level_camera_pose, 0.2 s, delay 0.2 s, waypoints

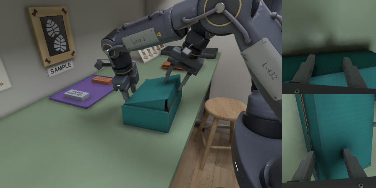R 109 263 619, -38 91 16, -85 -41 34, 50. L -50 308 618, 13 94 32, 35 -34 87, 50. Base. Camera 371, -2 44 90, 100 4 0
R527566405462591516415459534050 L487577405513594532535466587050 B500500500

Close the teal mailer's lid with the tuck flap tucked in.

R528568404474596510411473536062
